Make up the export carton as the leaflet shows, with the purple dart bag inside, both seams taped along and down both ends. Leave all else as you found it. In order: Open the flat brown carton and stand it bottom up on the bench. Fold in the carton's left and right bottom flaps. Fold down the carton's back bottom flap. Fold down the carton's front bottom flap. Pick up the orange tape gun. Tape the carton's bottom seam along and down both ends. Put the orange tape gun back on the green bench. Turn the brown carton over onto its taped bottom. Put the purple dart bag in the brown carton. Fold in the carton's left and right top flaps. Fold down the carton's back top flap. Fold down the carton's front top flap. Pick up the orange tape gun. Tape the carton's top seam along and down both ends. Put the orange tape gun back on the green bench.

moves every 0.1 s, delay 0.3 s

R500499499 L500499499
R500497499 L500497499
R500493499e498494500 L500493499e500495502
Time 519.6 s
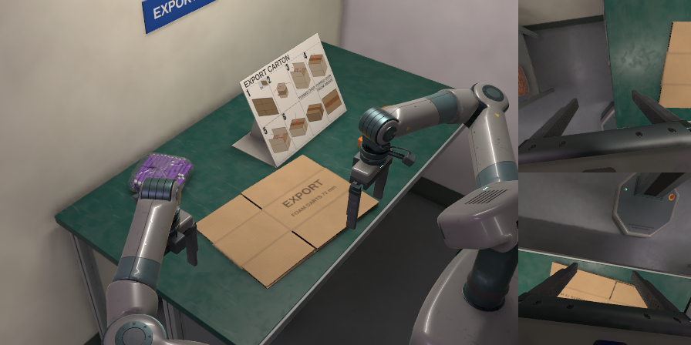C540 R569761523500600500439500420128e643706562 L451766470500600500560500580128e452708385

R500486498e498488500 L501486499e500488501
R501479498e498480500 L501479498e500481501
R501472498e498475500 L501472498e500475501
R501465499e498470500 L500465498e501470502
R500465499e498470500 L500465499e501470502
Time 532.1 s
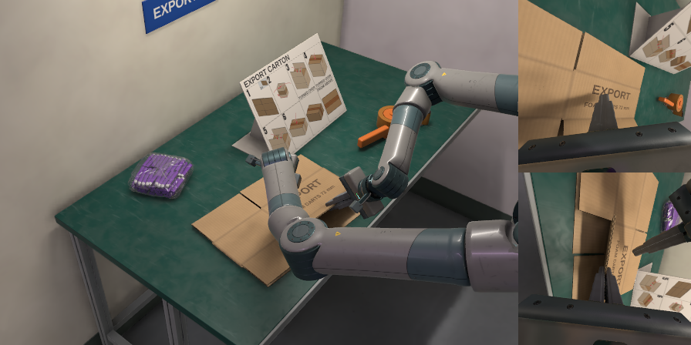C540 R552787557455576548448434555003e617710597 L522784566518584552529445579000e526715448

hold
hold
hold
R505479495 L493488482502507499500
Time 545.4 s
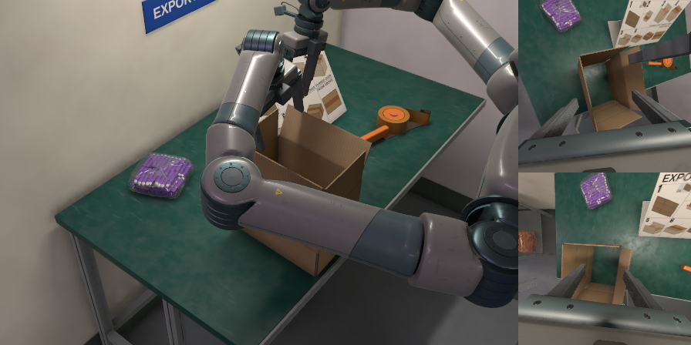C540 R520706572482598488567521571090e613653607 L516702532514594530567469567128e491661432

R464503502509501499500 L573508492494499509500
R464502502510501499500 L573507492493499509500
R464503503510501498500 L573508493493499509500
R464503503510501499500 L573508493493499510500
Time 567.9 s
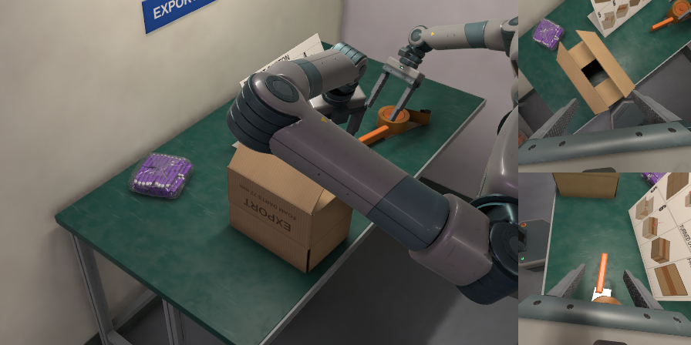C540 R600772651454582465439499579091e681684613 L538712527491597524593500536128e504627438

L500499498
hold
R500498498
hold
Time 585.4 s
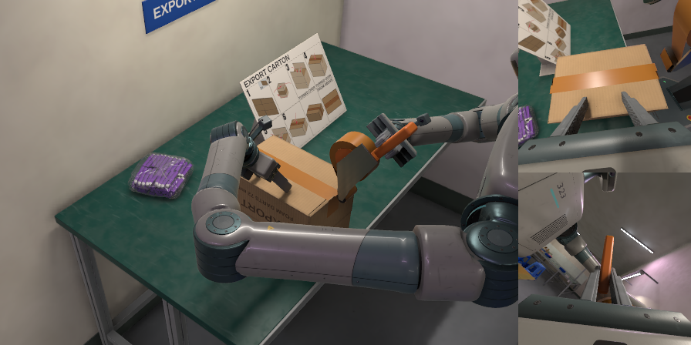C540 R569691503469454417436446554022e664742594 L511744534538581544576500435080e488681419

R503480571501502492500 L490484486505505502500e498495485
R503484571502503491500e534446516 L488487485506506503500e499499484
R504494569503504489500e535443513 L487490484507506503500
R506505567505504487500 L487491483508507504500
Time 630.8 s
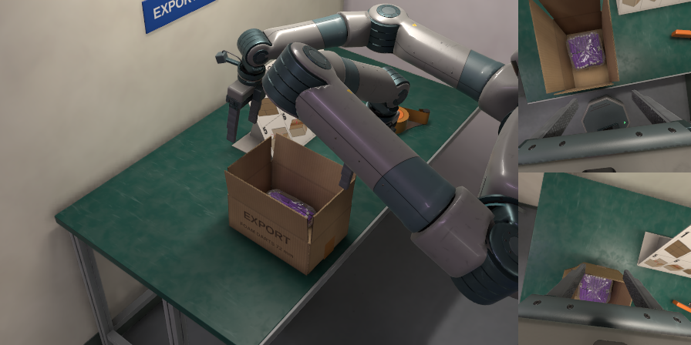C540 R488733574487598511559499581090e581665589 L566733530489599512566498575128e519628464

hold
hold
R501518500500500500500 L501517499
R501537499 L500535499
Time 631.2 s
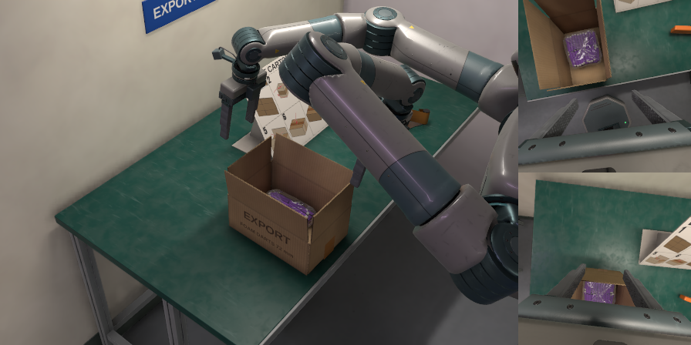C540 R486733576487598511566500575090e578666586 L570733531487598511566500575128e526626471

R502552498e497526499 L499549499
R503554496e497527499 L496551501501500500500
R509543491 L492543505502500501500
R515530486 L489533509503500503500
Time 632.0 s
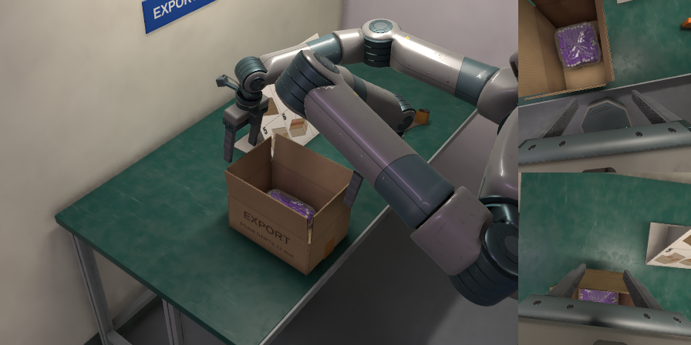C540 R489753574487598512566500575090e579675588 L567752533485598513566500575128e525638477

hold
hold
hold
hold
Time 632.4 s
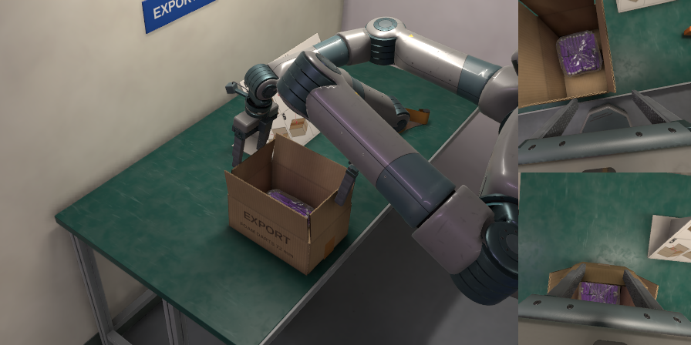C540 R494754569486598512566500575090e582675590 L563754537482597515566500575128e526639479

R509501491 L492502507505500505500
R516504485 L483507514508500509500e499512505
R523509479 L477514519511501513500e493528506
R525515477 L475520521512501514500e487546506
R524523478 L477526518513501515500e486555507
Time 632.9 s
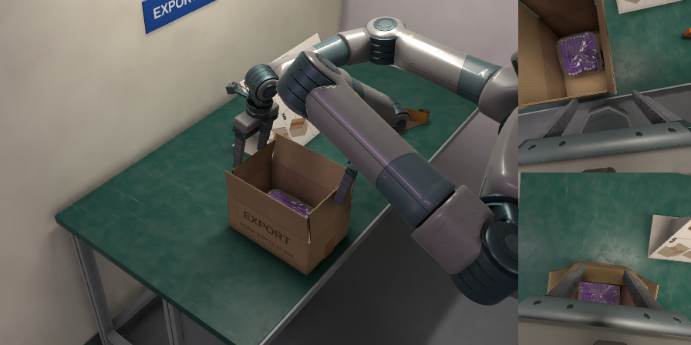C540 R494754569487598512565500576090e582675591 L562754538481597516565500576128e526639479

R520529481 L482530515514501515500e490560509
R515534487 L490530509514501515500e491562508
R510537491 L497528505514500513500e494562507
R504537496 L503527502510500509500e495560504
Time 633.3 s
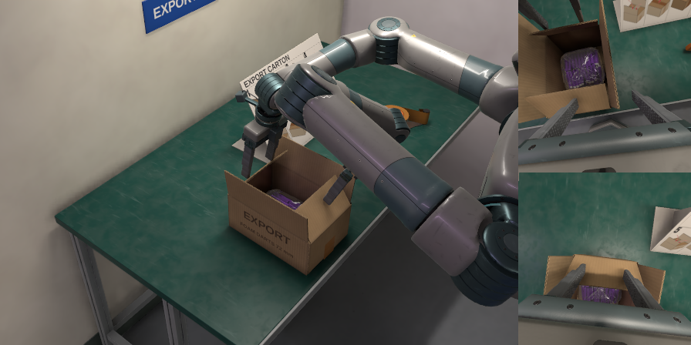C540 R501758563486598512565500576090e585676593 L555759544468591526566501576128e524649481

R500533499 L506526501e493556499
L509518502e492545495
R499509500 L511507503502499498500e492532494
R500497499 L511497502e496521496
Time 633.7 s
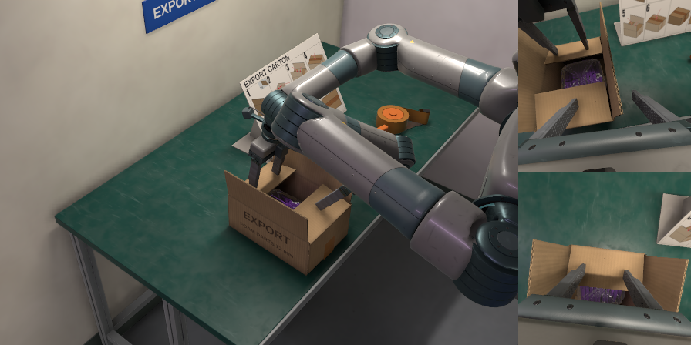C540 R505768560487598512566500575090e585682593 L552767546454580538566502575128e523666485

R501492499 L510492501e495515495
R501492499 L508492500
hold
hold
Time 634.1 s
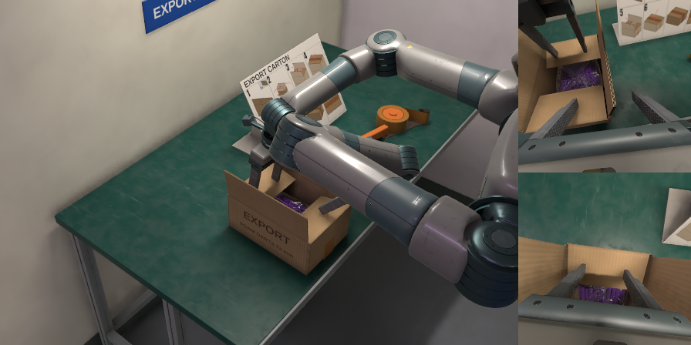C540 R504773560487598511565500576090e585685592 L555771548453578540566501575128e522677484

hold
hold
hold
L504501499501500498460
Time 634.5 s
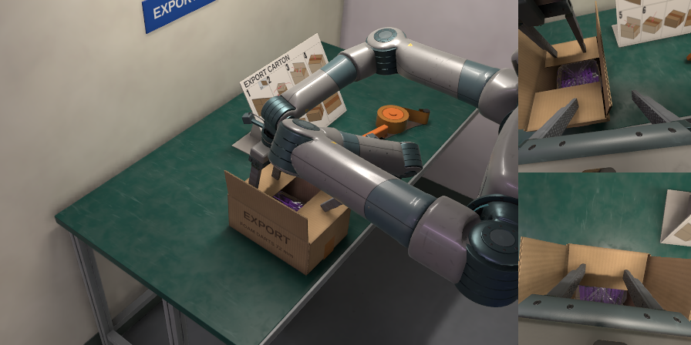C540 R505771560487599511566500576090e585683593 L555769548453578540566501575128e522679484

L504501499501500498460
L503501499501500498460
L503501499500500499460
L503501498500500499460
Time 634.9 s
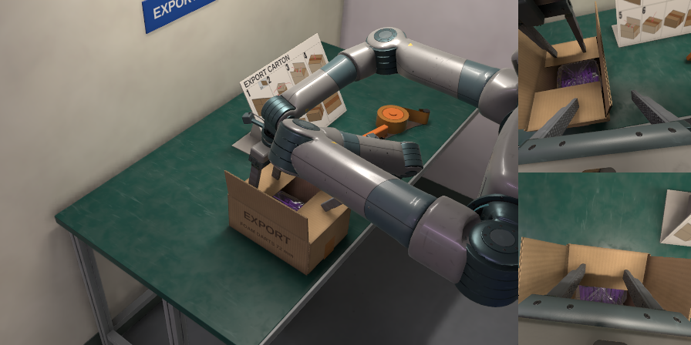C540 R505771560487599511566500576090e585683593 L556769548452578540566501575111e522679484

L501501499500500499460
L500501498501500499467
hold
R501500499
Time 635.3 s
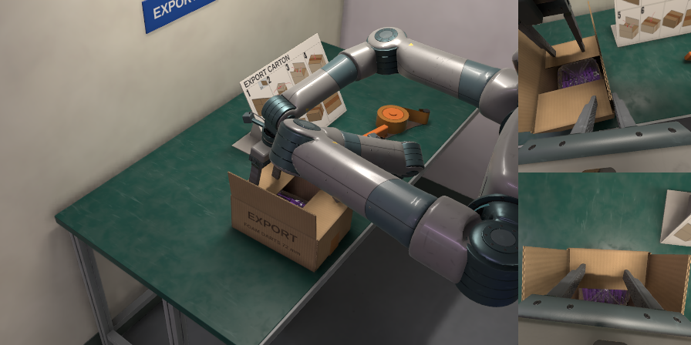C540 R505771560487598511566500576090e585683593 L557769548453578540566501575033e522679484

hold
hold
R499500497 L498501498506501494500
R497500494 L498501498512501489500
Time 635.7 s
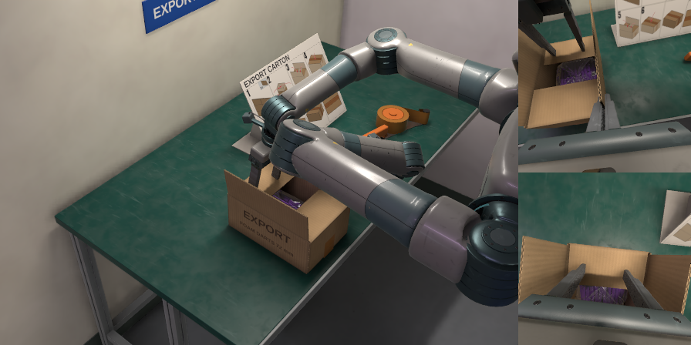C540 R505771560487598511566500575090e585683593 L557769548453579540566500575003e522679484

R494500492 L498501497518501484500
R492500489 L497501497520501482500e461524452
R491500489 L498501498521501481500
R492499489 L499501498522501481500
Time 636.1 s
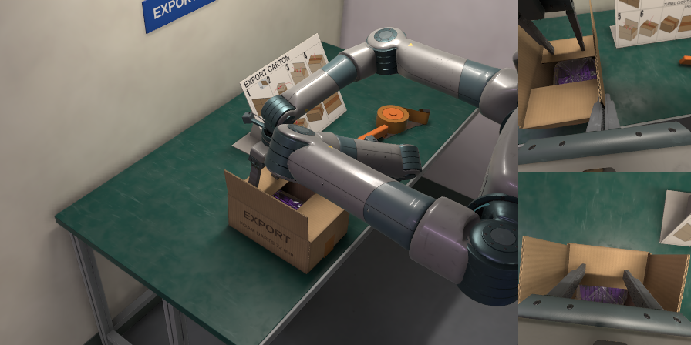C540 R504771560487598512566500575090e585683592 L557769548458578546565492575003e519680481

R492499490 L500501498522501480500e468541441
R492499490500501500500 L501501498522501480500
L501501498521502481500e476543439
R497496494 L502501498520502482500
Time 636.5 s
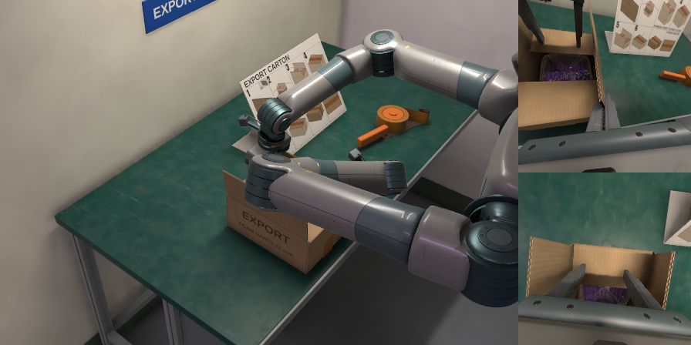C540 R502771557487598512566500575090e582684590 L556769548471573562561465571003e508688468

R501478494 L502501498517502484500
R505457492 L502501499514502486500e491534454
R510441489 L502501499514502486500e494533455
R515433486 L502501499516502485500
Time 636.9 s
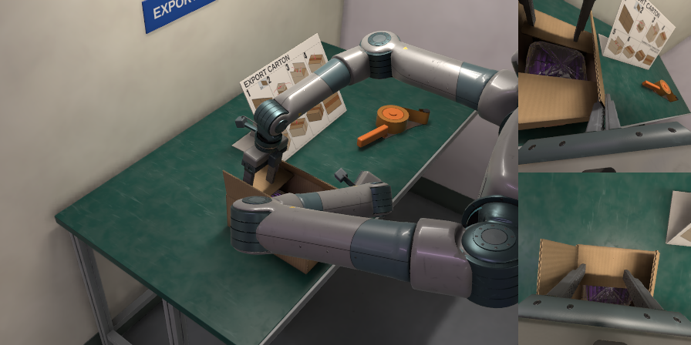C540 R500770555487599512566500575090e580684589 L555769547483562576553440560004e501701452

R518435481 L502501499518502483500e503550442
R516442475 L501501498518502483500e509556439
R509459465 L500501497513501487500
R502477456 L500501497508501492500
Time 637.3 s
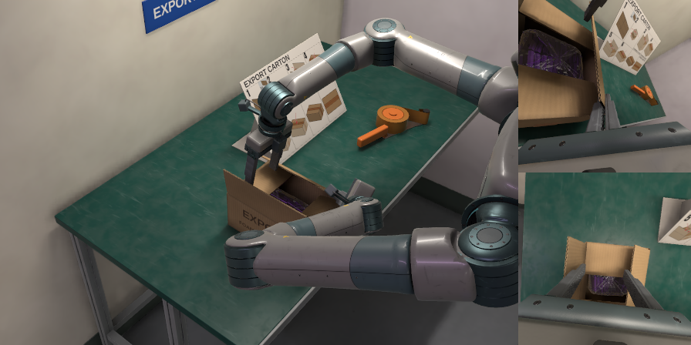C540 R503754552487598512566500575090e582675590 L556769547491552585544425550004e499712439

R499499457
R502516465
R511525481
R521525497
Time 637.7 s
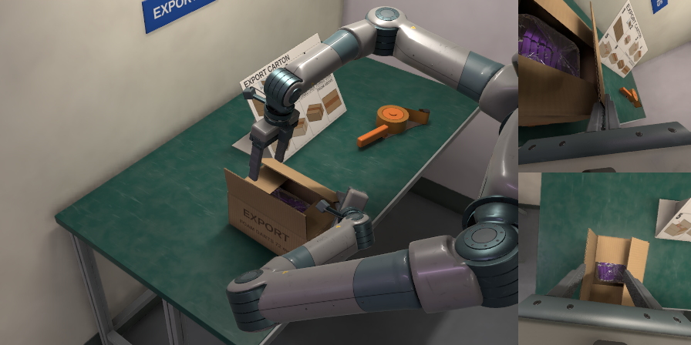C540 R505741541487598512566500575090e580667588 L556769547498541591535415539004e501725425

R530520511
R536515519
R535514523e530505527
R532515524 Le502505494
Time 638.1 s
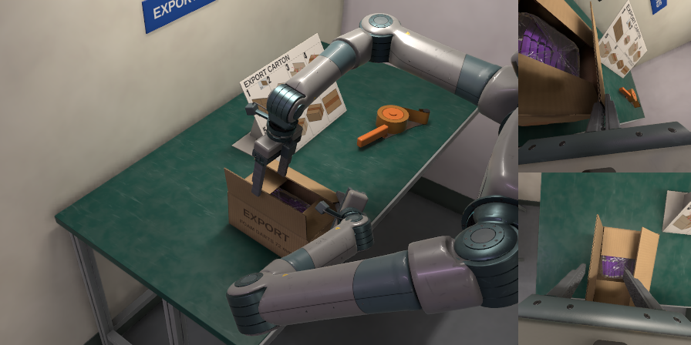C540 R509748536487598512566500575090e577670585 L556769547498541591535415539004e501726424

R527520522
R522523519
R517521513
R510515507
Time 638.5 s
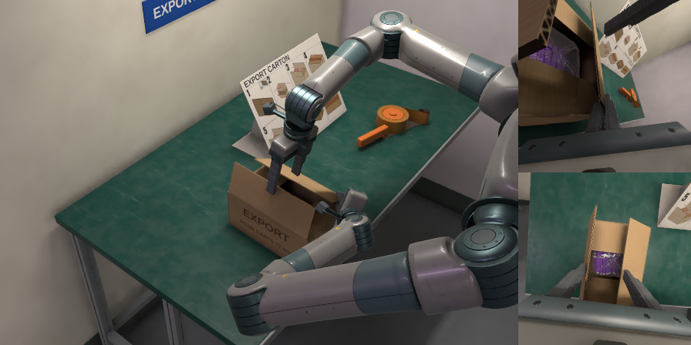C540 R518752542485598511567501575091e585672593 L556769547498541591535415539004e501726424

hold
hold
hold
hold
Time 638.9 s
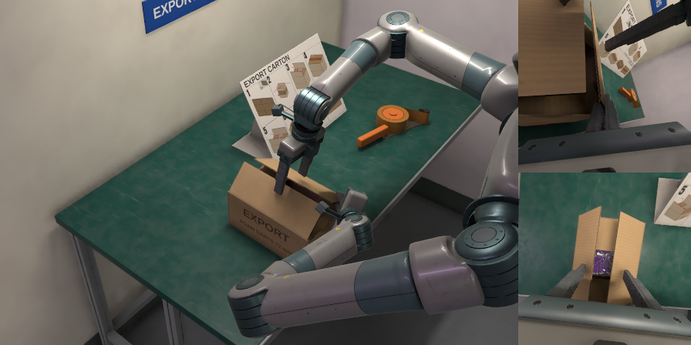C540 R522757546485598511567502574090e591674597 L556769547498541591535415539004e502727423

R502507500 L500499499501500499514
R502511500 L500498499
R502514500
R501514499
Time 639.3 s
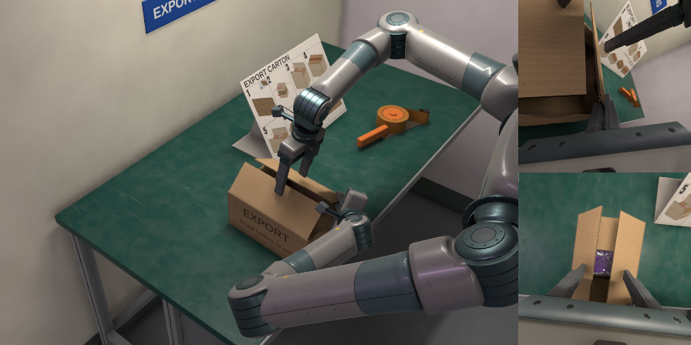C540 R522757546486598511567501575090e591674597 L556769547498540592535414538008e502727423

R501514499
L499500495
L498494483
L497487468e490488475
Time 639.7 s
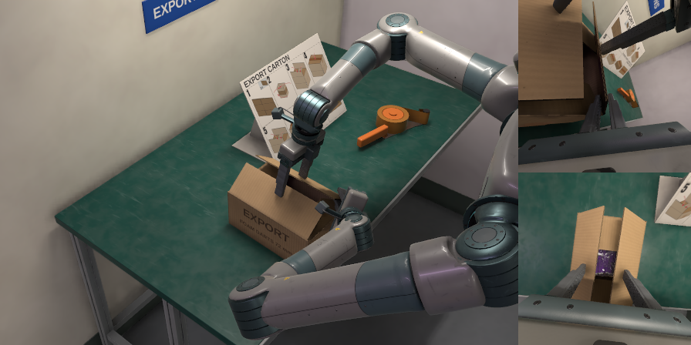C540 R522759546486598511566501575089e591675597 L556768548499539592534414537017e502727423

R501508500 L497480454e487483464
R501508499 L498476448e486481459
R501509499 L497475447e488481455
R501511499 L497474451e490481456
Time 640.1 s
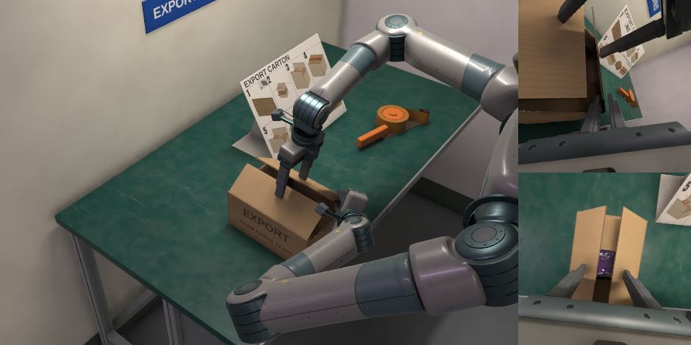C540 R523760546487598511566501575089e590676597 L555766543499539592534414537017e501727420

R501517500 L498481464
R502523500
R502527501
R502528501
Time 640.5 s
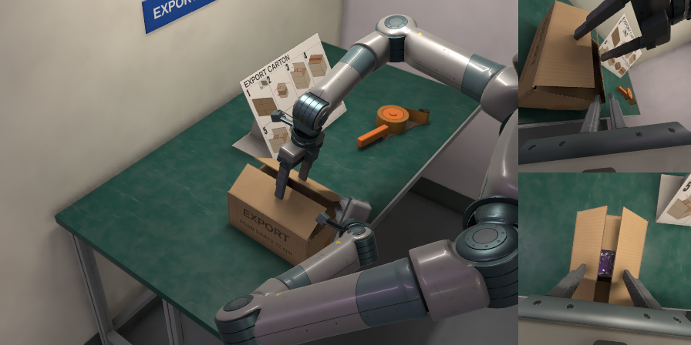C540 R522760546486598511566501575089e590676597 L554759527498540592534414538018e497721407

R502524501
hold
hold
R501509500500500500500
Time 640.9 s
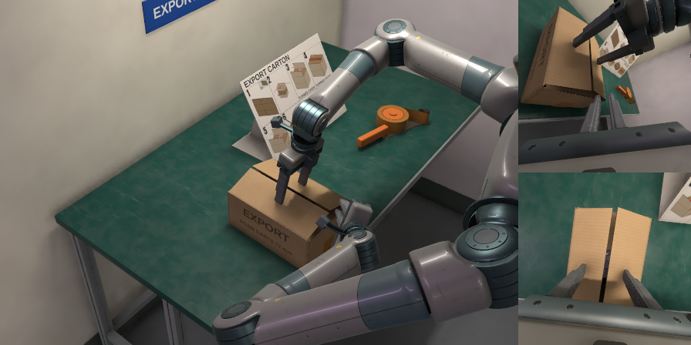C540 R522766546487598511566500575088e590679597 L554757524499540592534414538018e496719402

hold
hold
hold
hold
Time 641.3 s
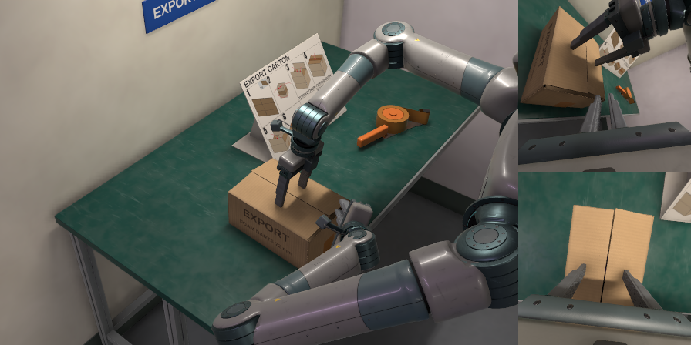C540 R522767546487598511566500575088e590681597 L554757524499540592534414538018e496719402

hold
L500500501
hold
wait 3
R503483503 L503493506494501500540
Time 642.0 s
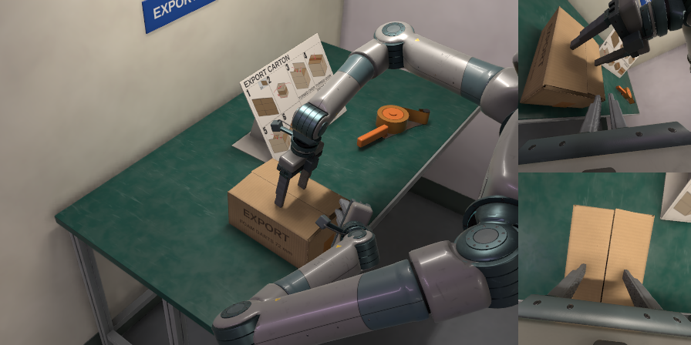C540 R522768546486598511566501575088e590681597 L554757524499540592534414538018e496719402

R505460505 L506486511488502501540
R507438507 L508480516483503503540
R509429510e514458508 L509479517481503504540e485429565
R514432514500497500500 L507479516480502505540e490424565
R519444521500494500500 L503480515481501506538e496422561
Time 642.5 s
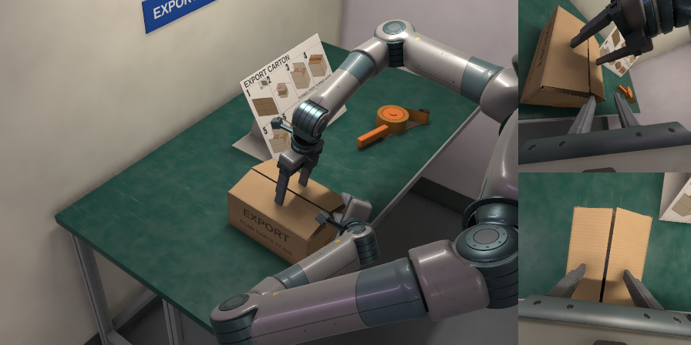C540 R523764547487599511566500575091e591679597 L554755525499543590534415541058e495715406

R528465533499488500500 L497482514481499507500
R536486546499483500500 L492483515482497508500
R541502554499479500500 L488484515482495509500
R544511558499478500500 L485485515483494510500
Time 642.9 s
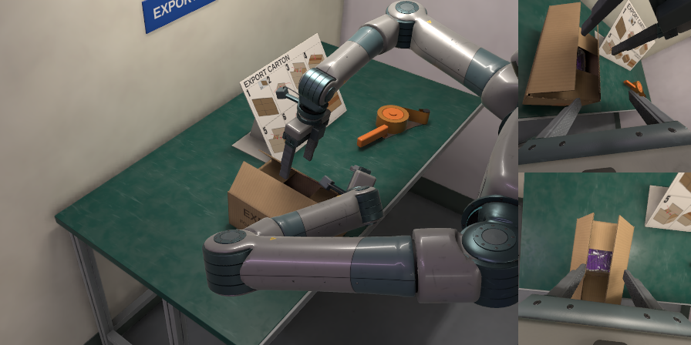C540 R526744551486598511565501576090e597667601 L556749531499560580539427556128e491694426

R545516558499478500500e575515526 L483485514484494511500e519442542
R545519558499478501500e575516521 L482485513484494511500
R544521557499478501500e576514517 L482484512484494511500
R544521557499477502500 L482485511484495510500
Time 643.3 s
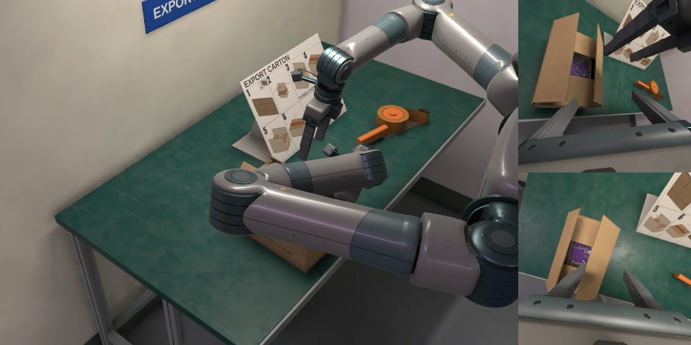C540 R537741566484599507548502587090e617667610 L553744536490574567542443570128e494673442

R545522557500477502500 L484485508485497510500
R545521557500477502500 L484486506486500509500
R544521557500478502500 L486488502487504508500
R544521557500478502500 L487490498487507507500
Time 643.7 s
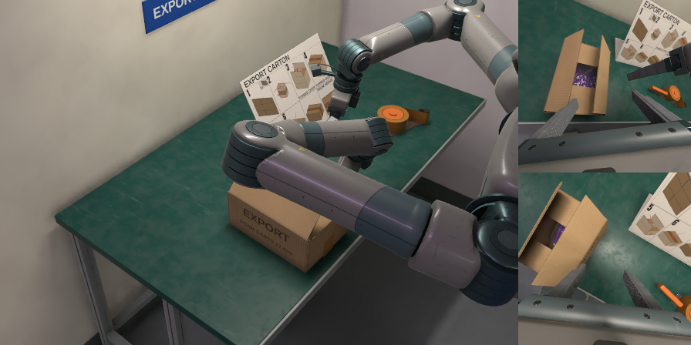C540 R551748584482598501527504596090e640672616 L547740540477582552543461581128e501657454

R544521557500478503500 L489492494488511506500
R545521557500478503500 L490493491488514504500
R545520558500478504500 L492495487488518503500
R545520558501477504500 L494496483489521501500e495489483
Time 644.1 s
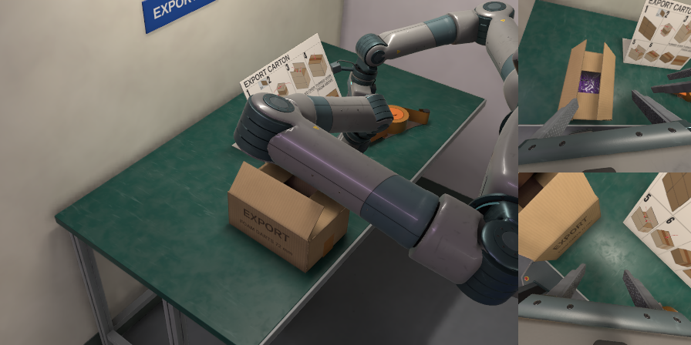C540 R565755602481598496503505600090e661676617 L542737542470587540548477585128e506648459

R545520558501477505500 L495498479489524500500
R544520558501477505500e523503495 L496499477490526499500
R545521557501478505500e516502496 L496499476490527499500
R544520557501478505500 L497500475490528499500
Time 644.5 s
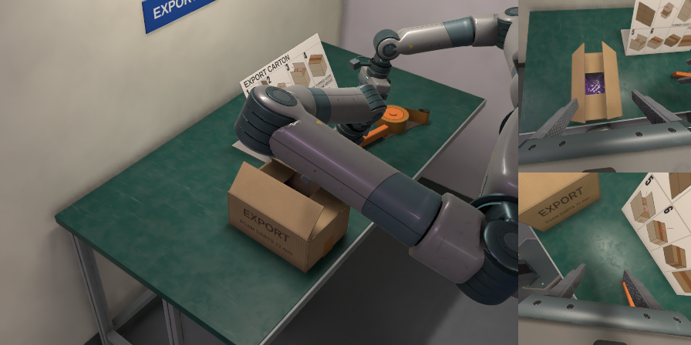C540 R579762620479597490479505598090e676679615 L540735539473590534563490577128e506643456

R544521558502478505500 L497500475490528499500
R542520555502479505500 L497500476490527499500
R532514540502485504500 L498500482493520499500
R519507523501491503500
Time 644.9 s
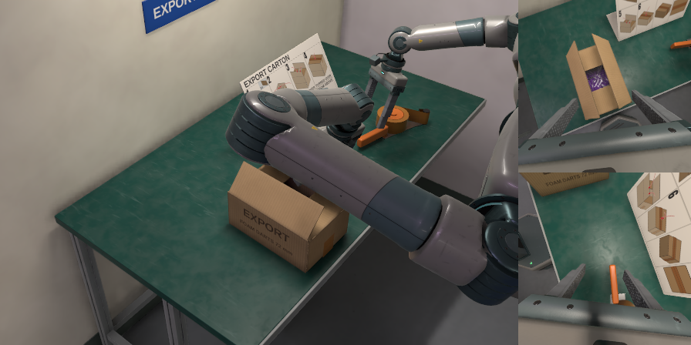C540 R592768637476596485456504590090e683680613 L538735532483594530582497557128e502641448

R508501509501496501500
hold
hold
R500499499
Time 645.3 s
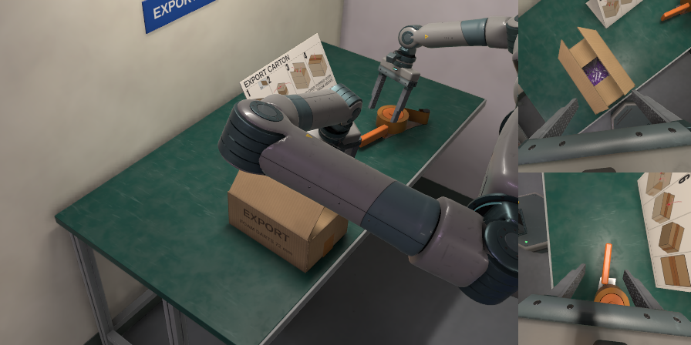C540 R603774652475595481441500581090e683681613 L537735527490596525593500536128e500642442

hold
R500499498
R500499497 L500499498
R499498496 L500498497
hold
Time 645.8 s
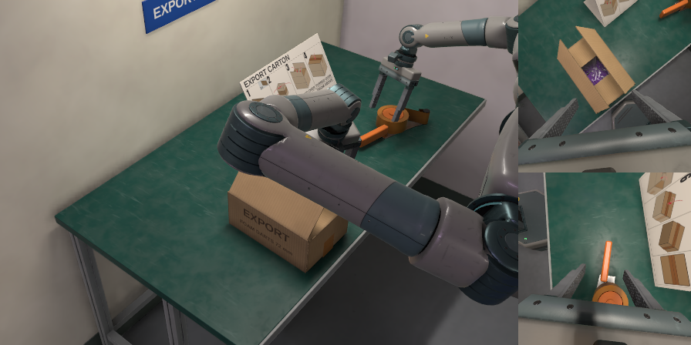C540 R604774653475595481440500580090e682682613 L537735526491596525594500535128e500642442

hold
hold
hold
R500509499500500500470 L496504508500501500500
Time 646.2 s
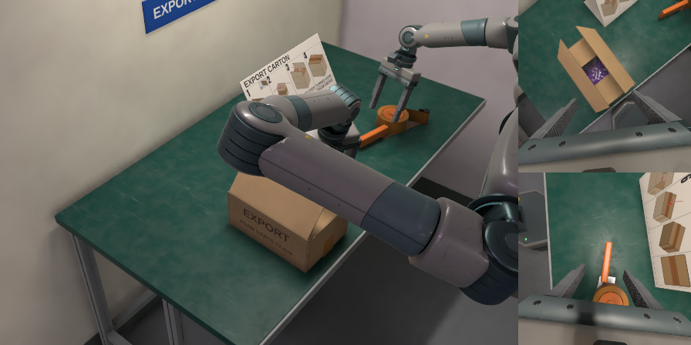C540 R603774652475595481440500580090e682682613 L537735526491596525594500535128e500642442

R500518499 L491508517
R500527499500499500500 L487512524500502500500
R499530500 L485514528500502500500
R499531500 L485514529500502500500
R499531499 L485516527500502500500e504517520
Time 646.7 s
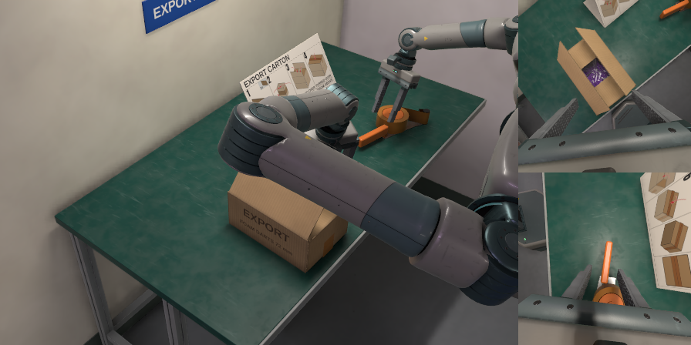C540 R603777652475595481440500580060e682682613 L536736529491597524594500535128e500643443

R500531499e483512503 L488523522
R500531499e483511502 L491534516
R499530499501499500500 L495545509
R499529500 L497550504
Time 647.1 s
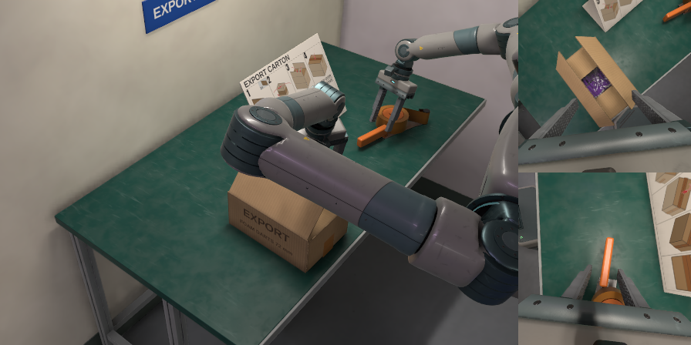C540 R603787652475595481439500579060e678685614 L531741538492597524595500532128e500648448

R500521499 L499540500
hold
hold
hold
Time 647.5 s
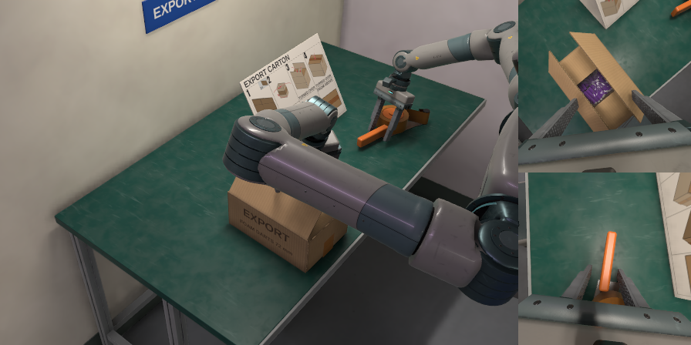C540 R602797652476595481438500579060e673689615 L529755541492597524595500532128e501656453

R500499499
hold
R500499499500500500460 L500502498500501500460
R500499499500500500460 L500508498500505500460
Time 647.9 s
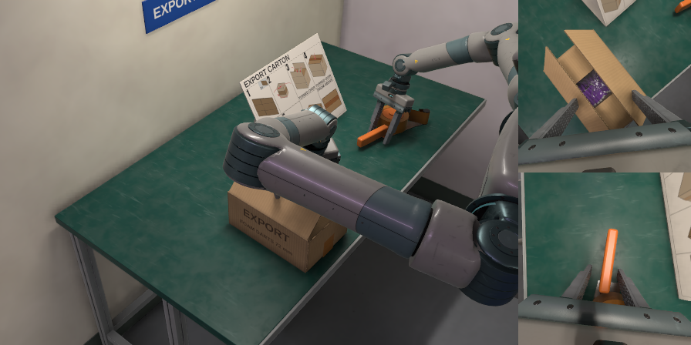C540 R602799652476595481438500579060e672690615 L529758541492597525595500532128e500660454

R500498499500500500460 L500514498500510500460
R500498499500500500473 L500520498500514500500
L500524498500516500500e498516500
L500526498500516500500e499518502
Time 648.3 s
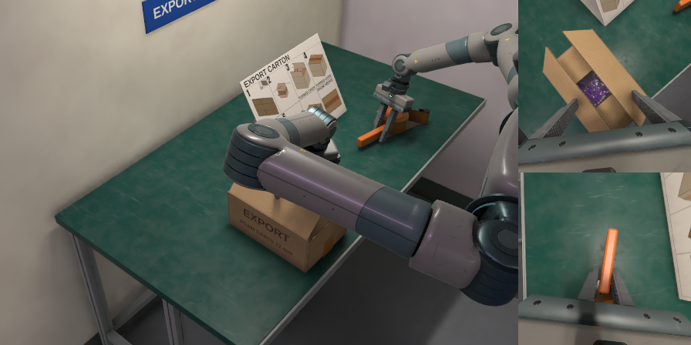C540 R602799653476595481438500579021e672690615 L529759541492597525595500530128e500661454

L500524498500515500481
L501518498500512500500
L501512498
hold
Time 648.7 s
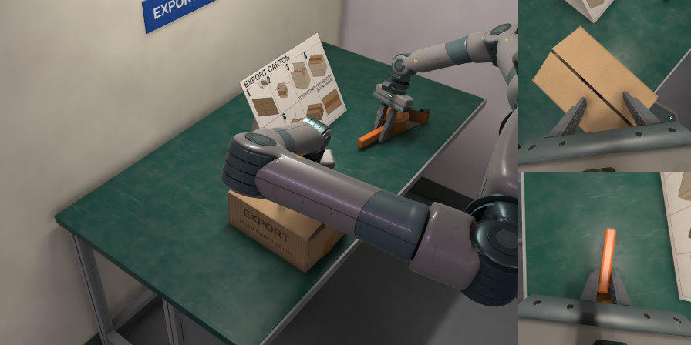C540 R602799652476595481438500579022e672690615 L529766541496596526599500515081e499665453

hold
hold
hold
hold
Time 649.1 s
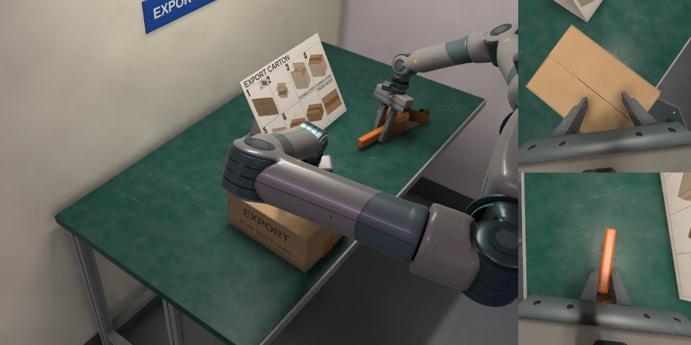C540 R602799652476595481438500579022e672690615 L529769541498596526600500508080e499668453

hold
R500498500
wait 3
R500482499 L500505499
R498467497500500500500
R491454491499499501500
R482449483497499503500 L500505498
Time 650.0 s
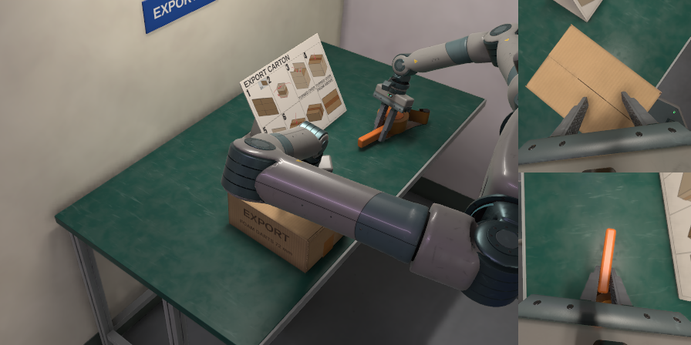C540 R602799653476595481438500579022e671691615 L529769541498597526600500508080e499668453

R470450472495498505500 L500505498500502500500
R461451464493498507500
R453452458491497508500e494490502
R449453455490497509500
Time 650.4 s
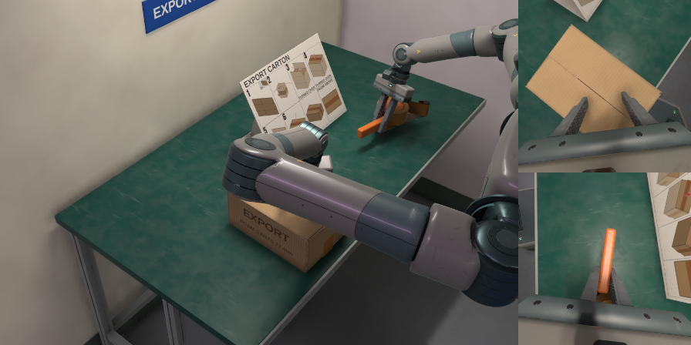C540 R599787650474594478438501578022e675687614 L529769541498597526600500508080e499668453

R446454455489497511500
R445455455488497512500
R443456456486497513500
R441456457485497515500
